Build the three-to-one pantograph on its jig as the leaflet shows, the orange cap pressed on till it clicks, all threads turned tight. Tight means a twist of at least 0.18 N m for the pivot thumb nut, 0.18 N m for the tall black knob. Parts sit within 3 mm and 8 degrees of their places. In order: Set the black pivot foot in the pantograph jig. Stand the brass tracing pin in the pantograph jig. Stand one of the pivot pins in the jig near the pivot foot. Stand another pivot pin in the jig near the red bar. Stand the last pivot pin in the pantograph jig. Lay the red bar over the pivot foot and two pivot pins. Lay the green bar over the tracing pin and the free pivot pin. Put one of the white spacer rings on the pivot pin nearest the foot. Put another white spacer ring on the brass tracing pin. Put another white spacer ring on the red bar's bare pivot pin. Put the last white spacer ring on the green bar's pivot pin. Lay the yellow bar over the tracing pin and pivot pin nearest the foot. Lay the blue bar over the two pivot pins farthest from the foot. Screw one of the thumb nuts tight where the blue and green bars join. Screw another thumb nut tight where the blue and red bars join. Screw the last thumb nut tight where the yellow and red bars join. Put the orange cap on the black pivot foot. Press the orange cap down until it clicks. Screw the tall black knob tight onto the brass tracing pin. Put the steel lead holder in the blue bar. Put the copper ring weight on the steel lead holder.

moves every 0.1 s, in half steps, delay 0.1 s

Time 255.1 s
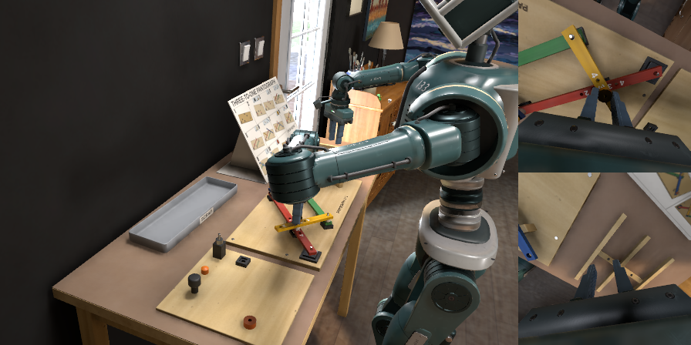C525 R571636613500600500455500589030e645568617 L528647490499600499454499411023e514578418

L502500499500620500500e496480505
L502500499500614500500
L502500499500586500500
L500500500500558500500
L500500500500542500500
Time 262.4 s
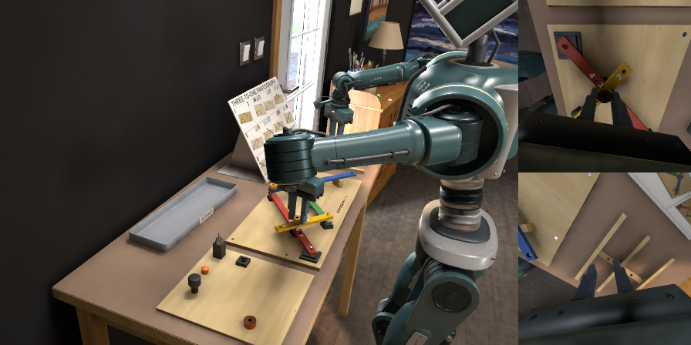C525 R571636613500600500455500589030e645568617 L528647490500600499436501577025e512570421

L501502502501624502500
L501502502500624500500e497482507
L501502502500624500500
L501502502502624499500
L501502502502624499500e499486506
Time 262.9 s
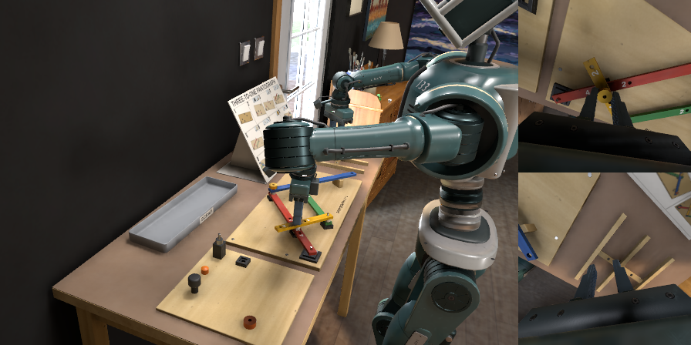C525 R571636613500600500455500589030e645568617 L528647490499600498531502595025e512566422

L499502503503624501500
L500502504503624501500
L502502503501616502500
L501502502500576500500
hold
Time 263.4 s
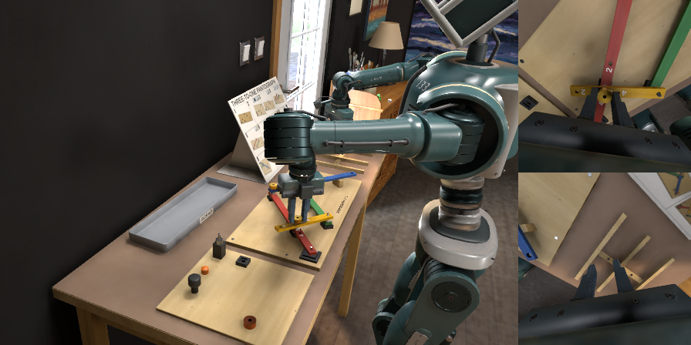C525 R571636613500600500455500589030e645568617 L528647490499600499600501508025e511563423

hold
L501502502502500499500
hold
hold
L500500500500500500500
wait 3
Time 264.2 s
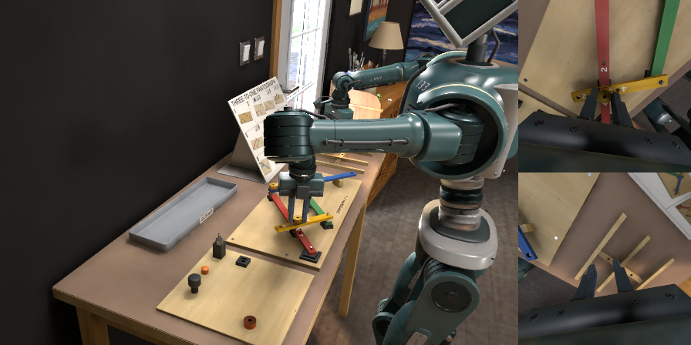C525 R571636613500600500455500589030e645568617 L528647490499600499600501502025e511563423

L501500502500448500510
L501502502500398500506
L501502502502376499500
L500500500500376500500e501514494
L500498500500378500500
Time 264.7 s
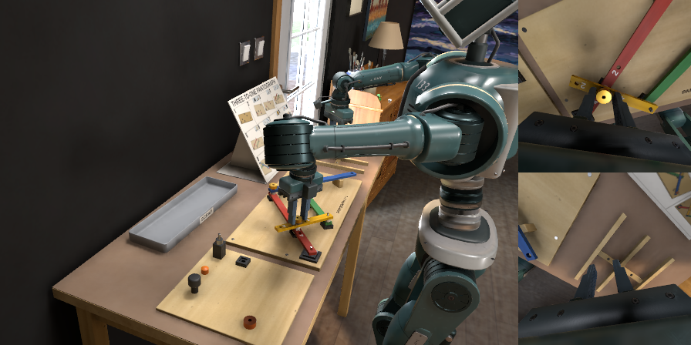C525 R571636613500600500455500589030e645568617 L528647490500600499568501573031e512566422

L500500500500378500500
L499502498499376498500e501510494
L499500498499376498500
L498500501500376500500
L500500500500376500500
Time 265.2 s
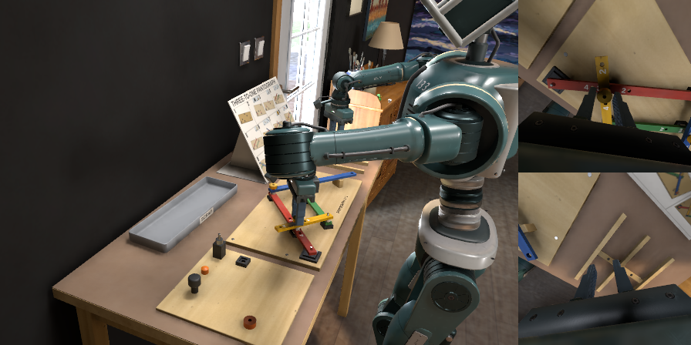C525 R571636613500600500455500589030e645568617 L528647490500600499464501593031e512570420

L500500500500376500500
L500500500500376500500e502514496
L500500500500376500500
L500500500500376500500
L500500500502376499500e504516495
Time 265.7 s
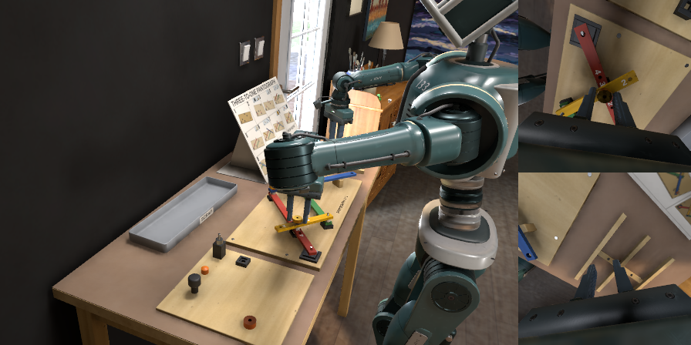C525 R571636613500600500455500589030e645568617 L528647490499600499402499518031e513574419

L499502498502376499500
L499500498499376498500
L500500500499376498500
L500500500500378500500e503514498
L500500500500378500500
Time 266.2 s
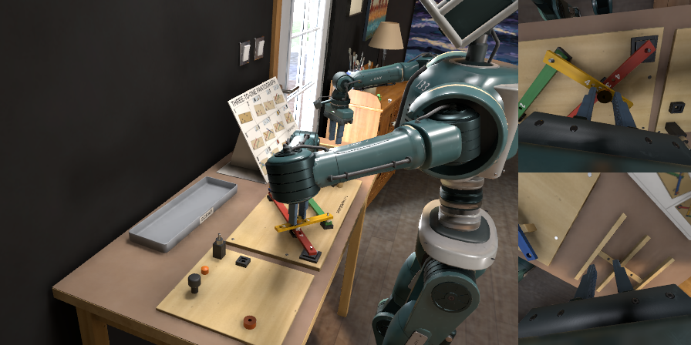C525 R571636613500600500455500589030e645568617 L528647490499600499450499413031e514579418

L500500500500376500500
L500502500500376500500
L500502500500376500500e506518494
L499500498500392500488
L500500500500476500500
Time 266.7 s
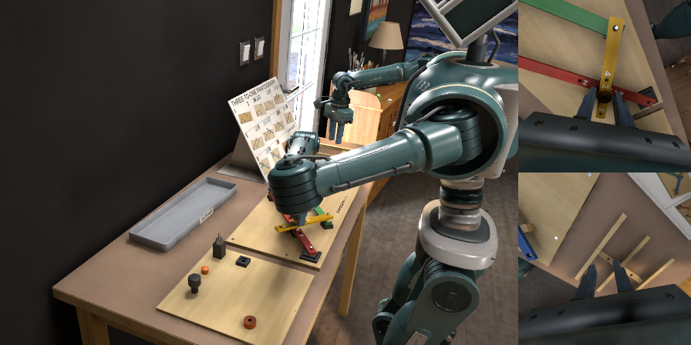C525 R571636613500600500455500589030e645568617 L528647490499600499553499415029e516584417

L500500500500566500500
L500500500500614500500e493478504
L500500500500624500492
L500500500500624500500
L501500502500624500500e493478504
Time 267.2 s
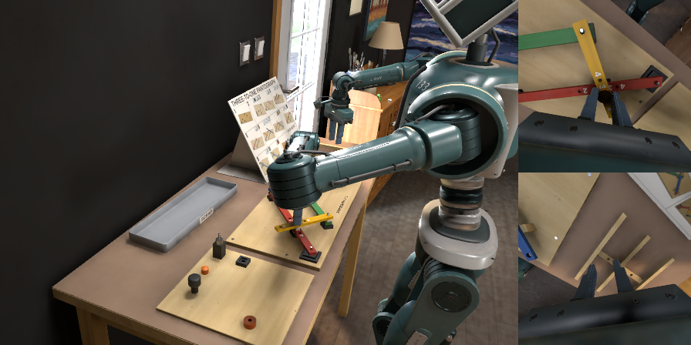C525 R571636613500600500455500589030e645568617 L528647490499600499480499402023e515581417

L501500502500624500500
L500500500500624500500
L500500500500624500500e495480503
L500500500500624500500
L500500500501624502500
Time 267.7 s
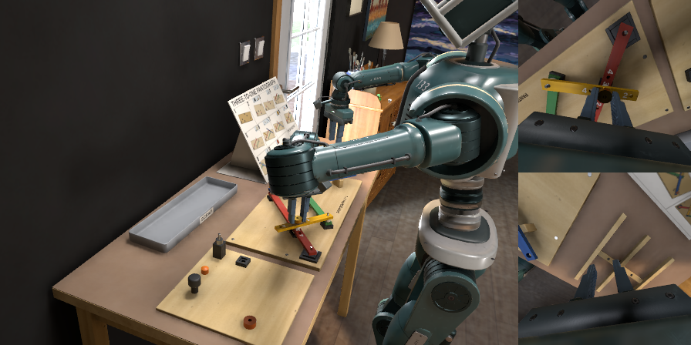C525 R571636613500600500455500589030e645568617 L528648490500600499401500487023e513575419

L500500500501624502500e497482507
L500500500500624500500
L501500502500624500500
L501500502501624502500e497484507
L501500502501624502500
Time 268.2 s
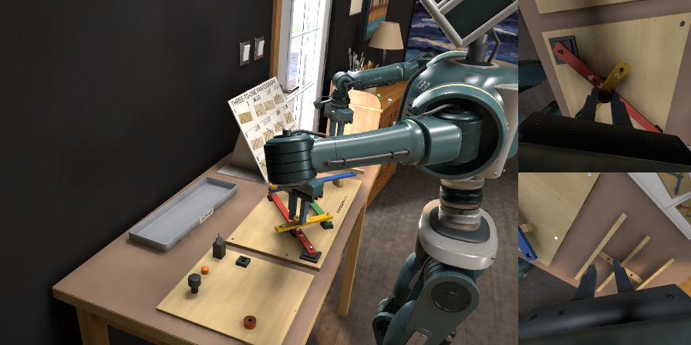C525 R571636613500600500455500589030e645568617 L528648490500600499445501583023e512571420

L501500502501624502500
L501500502500624500500e497482507
L499500503500624500500
L499500503502624499500
L499500503503624501500e499482506
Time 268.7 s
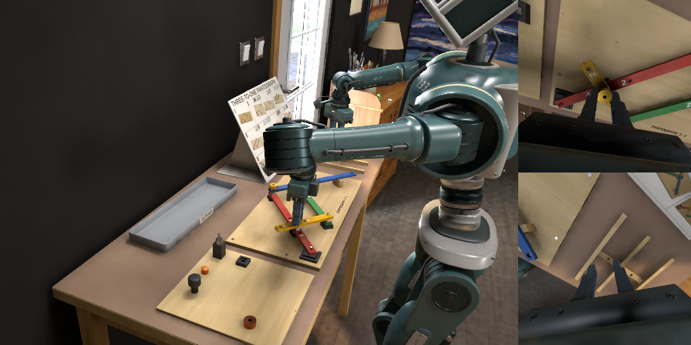C525 R571636613500600500455500589030e645568617 L528648490500600498551502586023e512567422

L501500502503624501500
L502500503503624501500
L500500504502616499500
L500500504502574499500
L502500503503530501500
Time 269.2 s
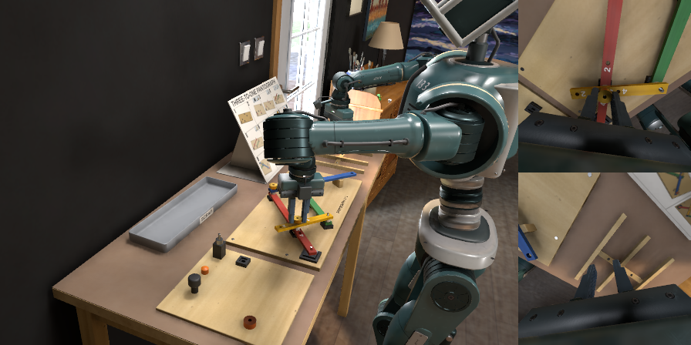C525 R571636613500600500455500589030e645567617 L528648490500600498600500508023e511564423

hold
hold
L500500500500500500500
hold
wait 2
L501500502502448499510
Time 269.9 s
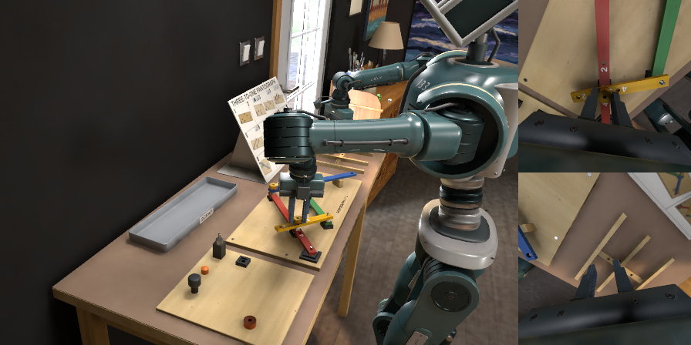C525 R571636613500600500455500589030e645567617 L528648490499600498600501502023e511563423

L501500502502398499508
L499500503502378499500
L500500500499378498500e501514494
L500500500499376498500
L500500500500376500500
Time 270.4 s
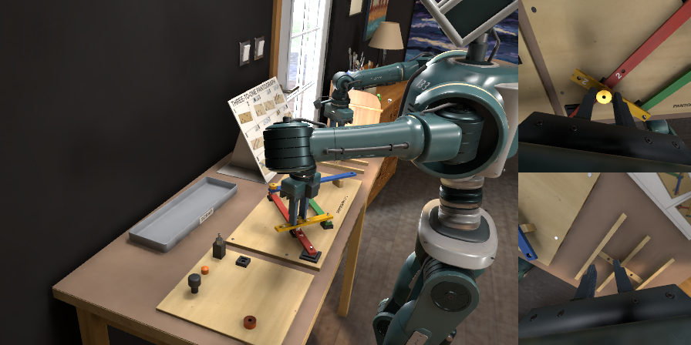C525 R571636613500600500455500589030e645567617 L528648490500600499550501586031e512568421

L499502498500376500500e502512492
L499500498500376500500
L500500500500376500500
L500500500499376498500
L500500500500376500500e502514492
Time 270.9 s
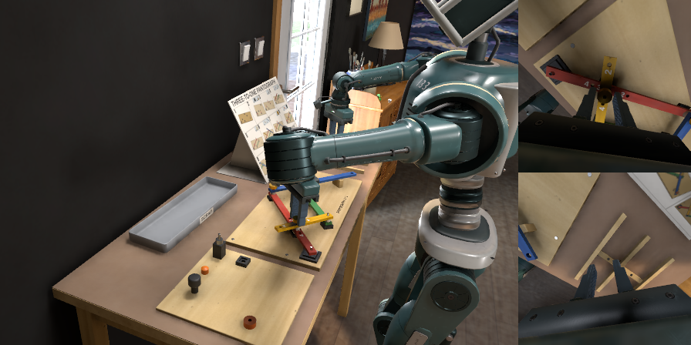C525 R571636613500600500455500589030e645567617 L528648490500600499444500583031e513572420

L500500500500376500500
L500500500500376500500
L500500500501376497500e504516495
L500500500502376499500
L500500500500378500500
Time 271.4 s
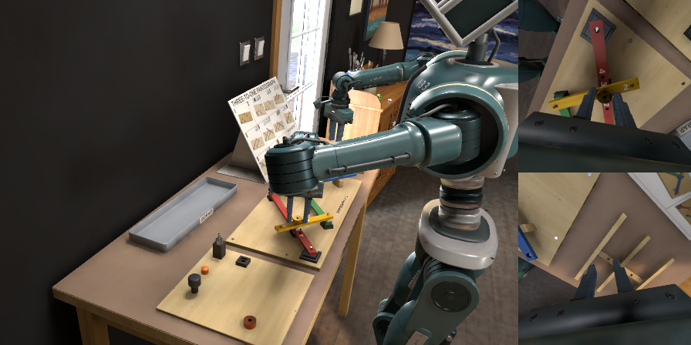C525 R571636613500600500455500589030e645568617 L528648490500600500401500485031e513576418

L499502498499378498500
L499502498499376498500e504516495
L499500498500374500500
L500500500500376500500
L500500500500376500500
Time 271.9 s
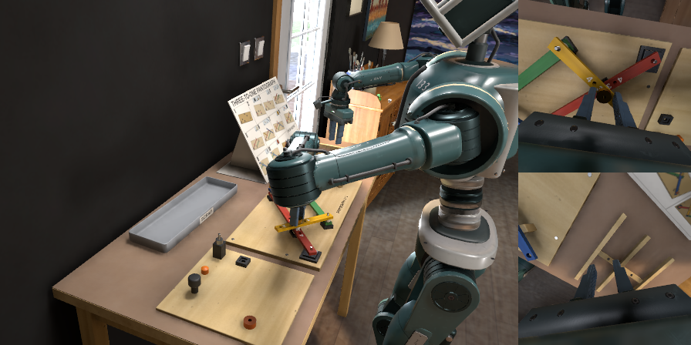C525 R571636613500600500455500589030e645568617 L528648490500600499471499404031e515582417

L500500500500376500500e505516497
L500500500500376500500
L500500500500394500487
L500500500500476500500
L501500502500566500500e495486503
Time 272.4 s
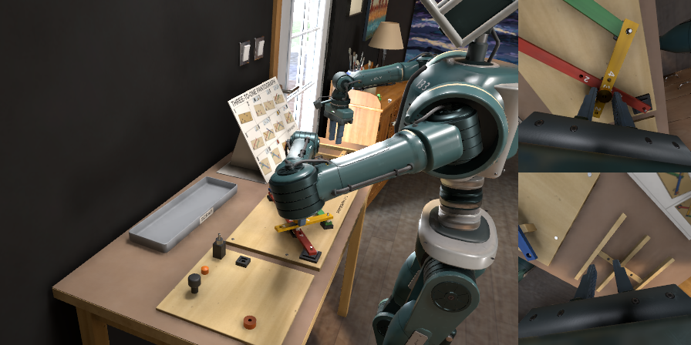C525 R571636613500600500455500589030e645568617 L528648490499600499552499415025e516586416

L501500502500614500500
L501500502500624500500
L501500502500624500500e493478500
L503500501500620500490
L503500501500592500500
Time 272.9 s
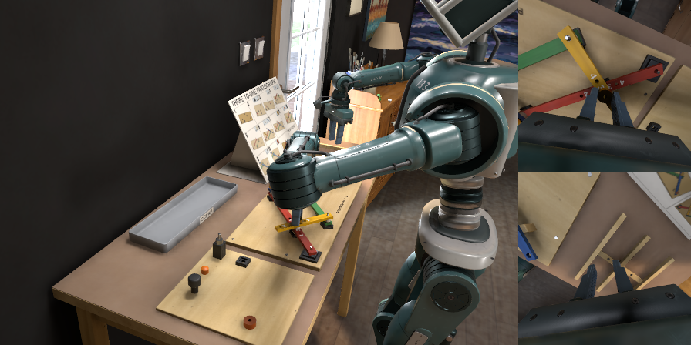C525 R571636613500600500455500589030e645567617 L528648490499600499450499413025e514580418

L502500499500560500500
L502500499501544497500
L502500499499540498500
L502500499500540500500e498490504
L502500499500546500500
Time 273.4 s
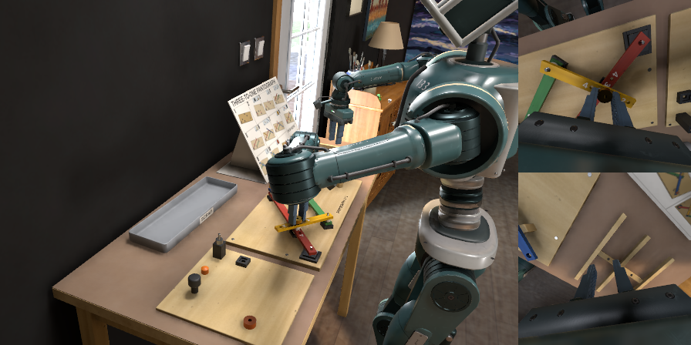C525 R571636613500600500455500589030e645567617 L528648490499600499417499445025e514578418

L502500499499574498500
L502500499499604498500
L502500499500620500500e495478508
L502500499500624500500
L500500500500624500500
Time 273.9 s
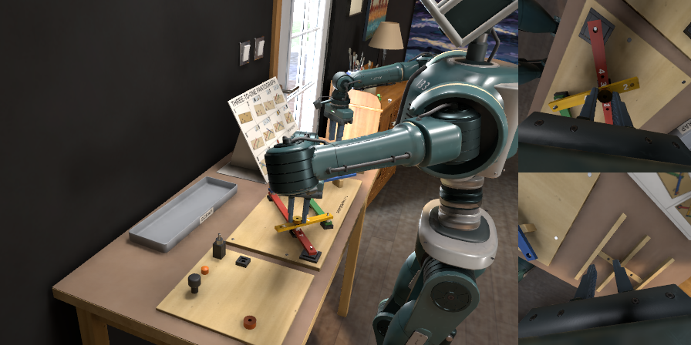C525 R571636613500600500455500589030e645567617 L528648490499600500405499531025e513574419

L500500500500624500500
L500500500498624501500e495482508
L500500500499618503500
L500500500500590500500
L500500500500560500500
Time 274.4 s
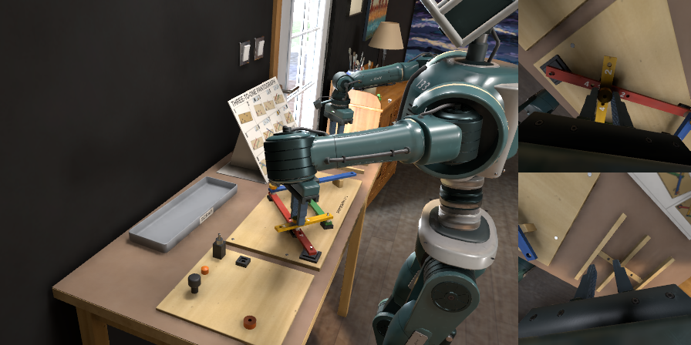C525 R571636613500600500455500589030e645568617 L528648490500600499477501597025e512571420

L498500501500544500500
L498500501501542502500e499490506
L498500501501542502500
L498500501501546502500
L499500503500574500500
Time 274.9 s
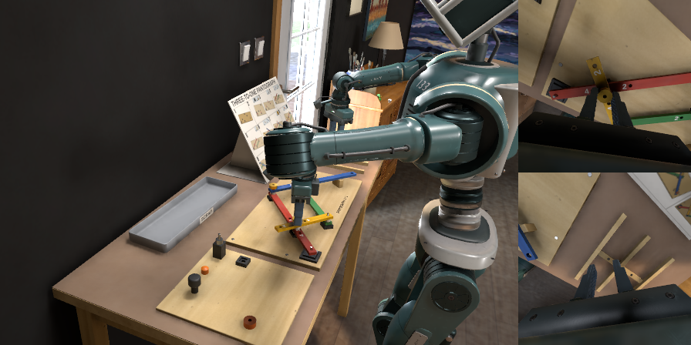C525 R571636613500600500455500589030e645568617 L528648490500600499518501598025e512569421

L499500503500604500500
L499500503501620502500e498484508
L499500503503622501500
L499500503503624501500e499482506
L501500502500616500500
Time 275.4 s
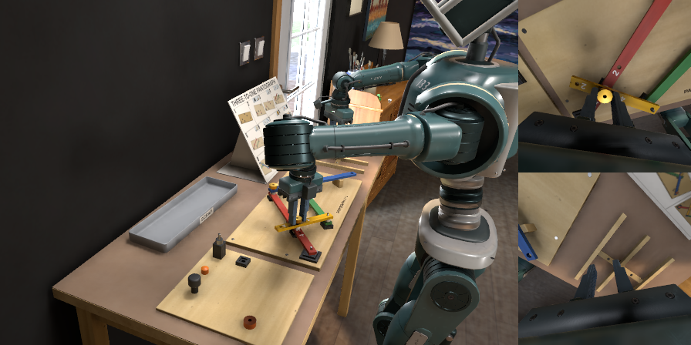C525 R571636613500600500455500589030e645567617 L528648490500600499594501535025e511565422

L501500502500576500500
hold
hold
hold
L501500502501450502510
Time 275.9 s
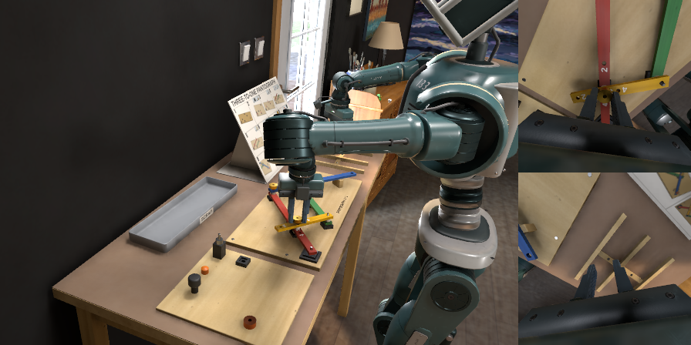C525 R571636613500600500455500589030e645567617 L528648490500600499600500503025e511564423

L501500502500400500506e500510493
L500502500502378499500
L500500500500376500500
L500500500500376500500e501512494
L500502500499376498500
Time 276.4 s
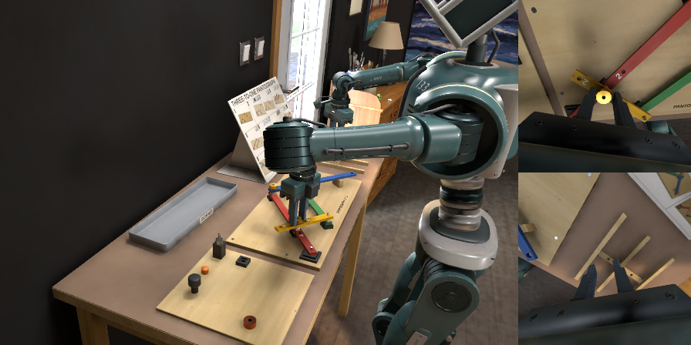C525 R571636613500600500455500589030e645568617 L528648490499600499550501586031e512568422

L499500498499376498500
L499500498500376500500
L500500500500376500500e502512492
L502500499500376500500
L500500500500376500500
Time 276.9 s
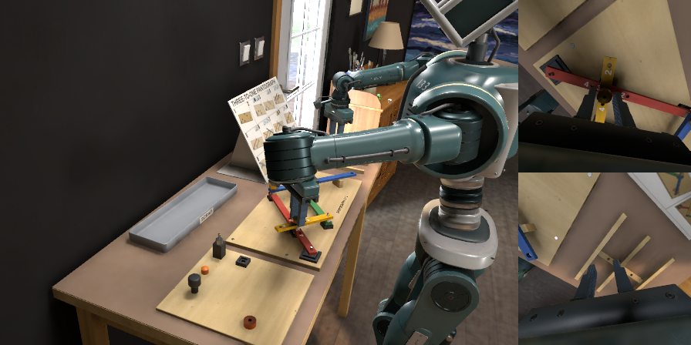C525 R571636613500600500455500589030e645567617 L528648490499600499444500583031e512572420

L500502500500376500500
L498500501502376499500e504516495
L500500500501376497500
L500500500499376498500
L499500498500378500500
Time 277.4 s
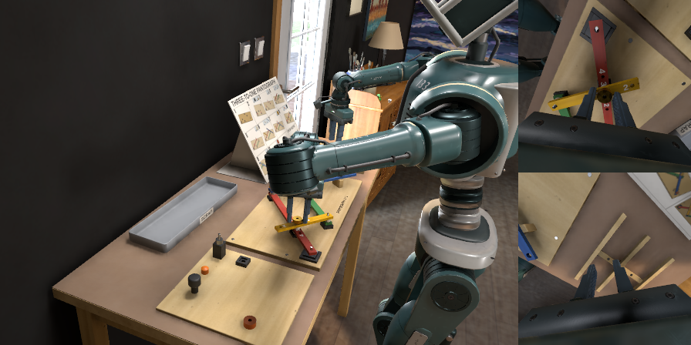C525 R571636613500600500455500589030e645567617 L528648490500600500400500496031e513575419

L499500498500378500500e504514495
L502500499500376500500
L500500500499376498500
L500502500500376500500
L499502498500376500500e506518494
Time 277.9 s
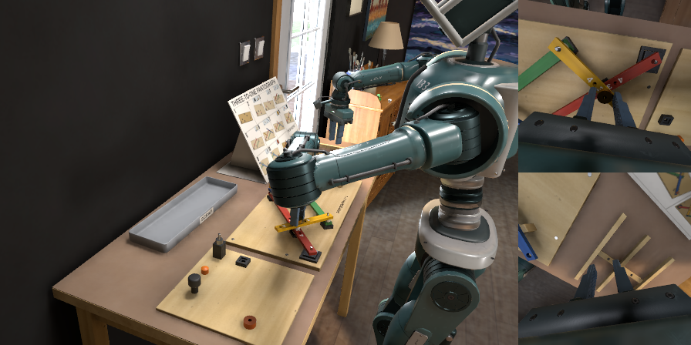C525 R571636613500600500455500589030e645567617 L528648490500600499460499408031e515581417

L500500500502376499500
L500498500500376500500
L500500500500394500488e506518499
L500500500500476500500
L500500500500566500500
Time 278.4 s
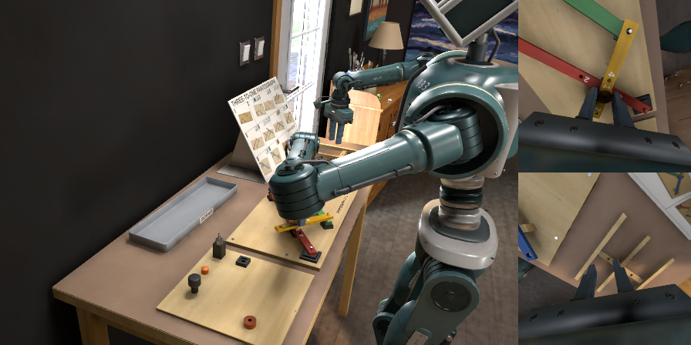C525 R571636613500600500455500589030e645567617 L528648490499600499552500414025e516586416

L500500500500614500500e492476503
L500500500500624500500
L500500500500624500500
L500500500500624500490e493478504
L501500502500624500500
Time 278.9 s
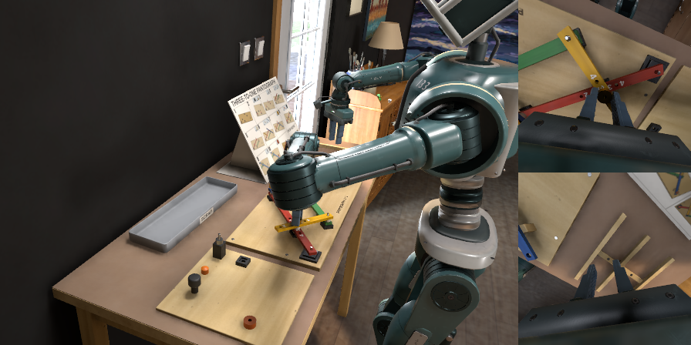C525 R571636613500600500455500589030e645567617 L528648490500600500449499414025e515580417

L501500502501624502500
L500500500501624502500
L500500500500624500500e494478506
L500500500500624500500
L500500500499624503500
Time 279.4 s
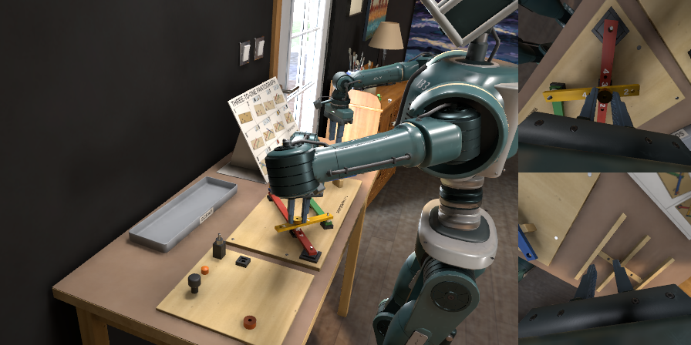C525 R571636613500600500455500589030e645567617 L528648490500600499400500509025e513575419

L500500500501624502500e495478508
L500500500500624500500
L500500500500624500500
L500500500501624502500
L501500502501624502500e496480505
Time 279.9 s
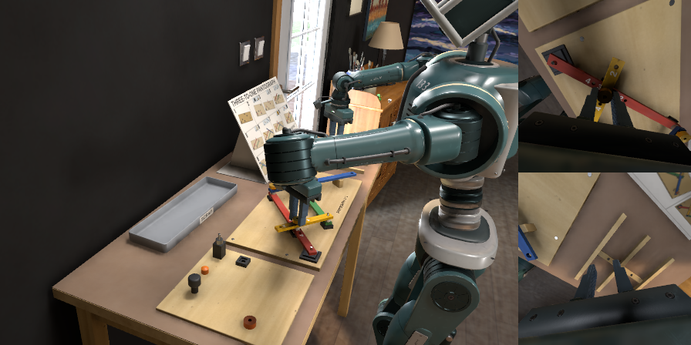C525 R571636613500600500455500589030e645567617 L528648490500600499465501594025e512571420

L499500503501624502500
L499500503501624502500
L499500503501624502500
L499500503501626502500e497480507
L501500502500624500500
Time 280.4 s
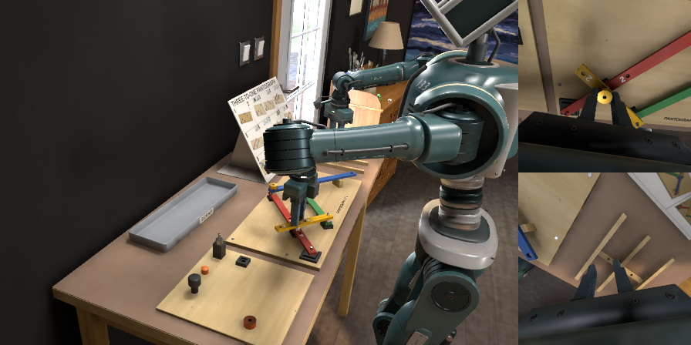C525 R571636613500600500455500589030e645567617 L528648490499600499569501572023e512566422

L502500503500624500500
L500500500500486500500
hold
hold
hold
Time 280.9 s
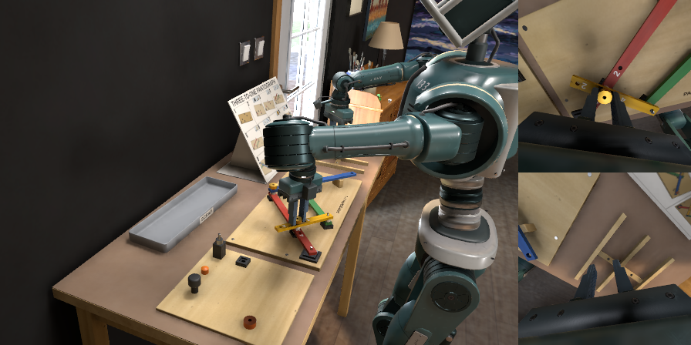C525 R571636613500600500455500589030e645568617 L528648490499600499580501560023e512566422

hold
L500500500500522500500e499494503
L500500500500544500500
L500500500500538500500
hold
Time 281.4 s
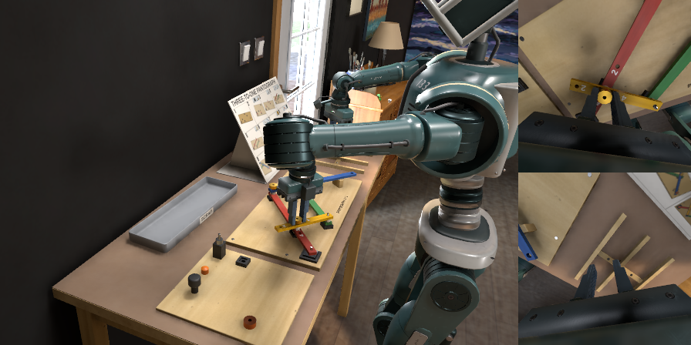C525 R571636613500600500455500589030e645567617 L528648490499600499590501543023e511565422

hold
hold
L500500500500502500513
hold
hold
L500500500500502500500
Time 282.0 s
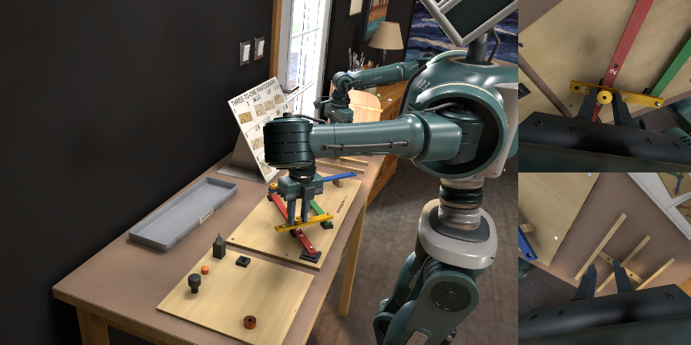C525 R571636613500600500455500589030e645567617 L528648490500600499591501542036e511565422

L499488498500500500500
L496468498500494500500
L478454483500482500494
L447450460500468500500
L420458440500454500500e521474425
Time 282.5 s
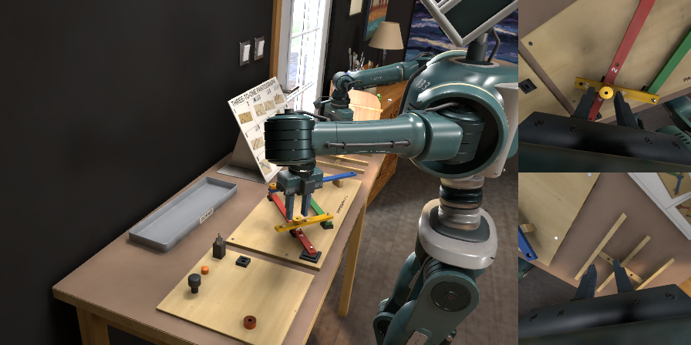C525 R571636613500600500455500589030e645567617 L526643489499600499588501547032e512562420

L404472430500442500500e525480427
L397484426500434500500e527492431
L396494424500432500500e524500445
L394502422500434500500
L397510423500434500500
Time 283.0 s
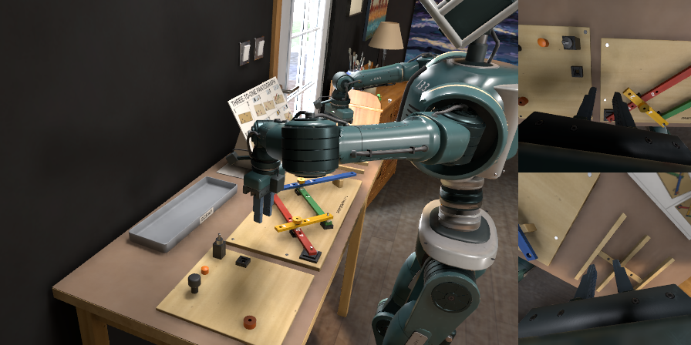C525 R571636613500600500455500589030e645567617 L499636469500600499548501588030e520559399

L398520425498434501500
L402528430498436501500
R500500500 L418540441500446500500
L440552457500462500500e493516511
L466554476499480503500
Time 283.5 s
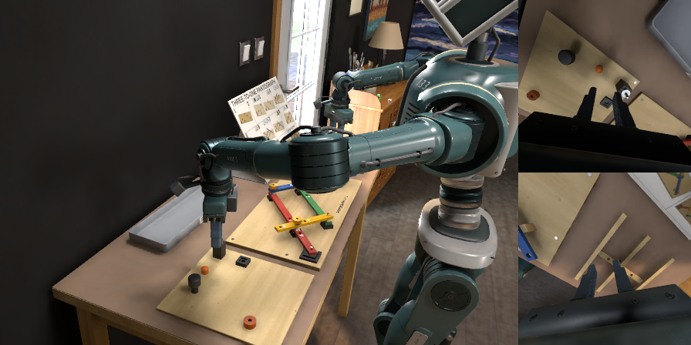C525 R571636613500600500455500589030e645567617 L475643451501600499495501600030e520564398

L486542492
L497528499
hold
L500502500500500500500
L501500502
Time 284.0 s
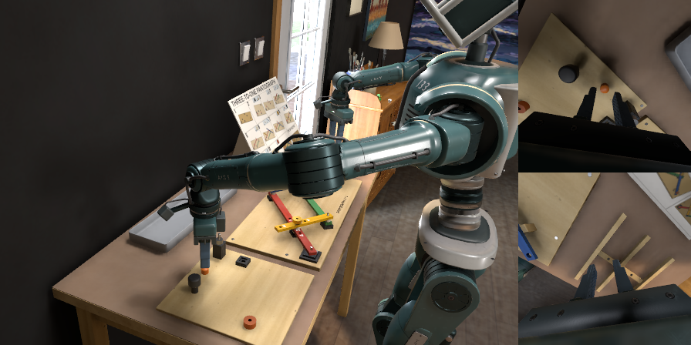C525 R571636613500600500455500589030e645568617 L472651449500600499489501599030e519566399

hold
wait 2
L500510500500502500500
L500522500
L500530500
L500528500
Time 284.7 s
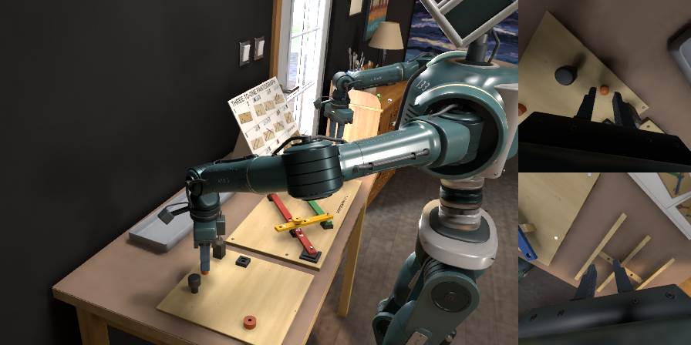C525 R571636613500600500455500589030e645568617 L472655449500600499490501599030e519568400

L500522500
L500514500500500500470
hold
hold
hold
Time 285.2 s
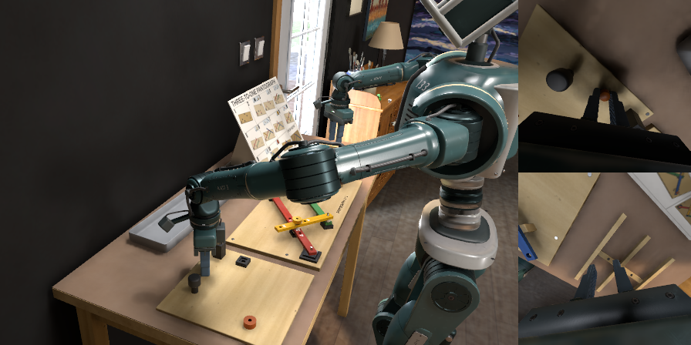C525 R571636613500600500455500589030e645568617 L472658449500600499490501599017e519569401

hold
hold
L515488505
L534476509
L566470518
L593470524e516474469
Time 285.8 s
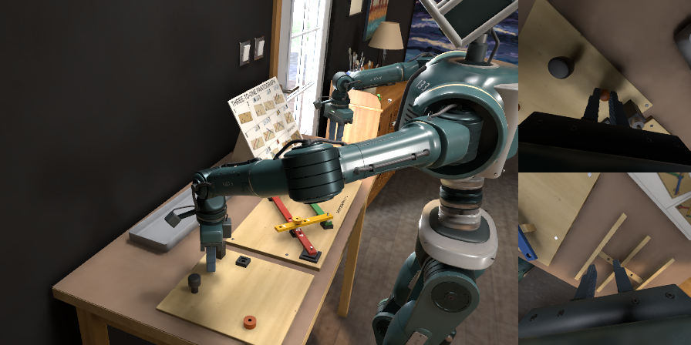C525 R571636613500600500455500589030e645568617 L479654451500600499490501599017e520567397

L612474529e517480471
L620476533e514488477
L625482533e511498484
L625484533e504500495
L622486532e497502507
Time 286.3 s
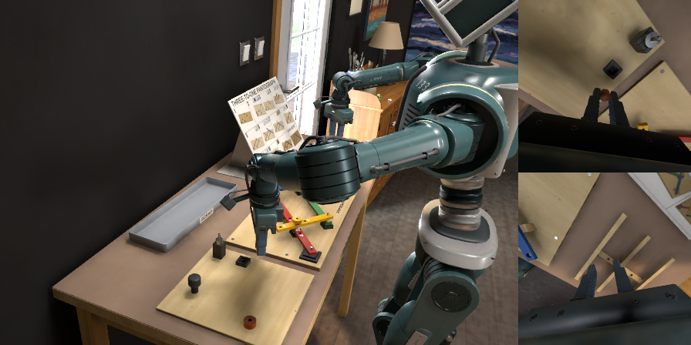C525 R571636613500600500455500589030e645568617 L510648459499600499490501599017e524564392

L615490532e489500516
L601496529
L583502523
L553510514
L530514507
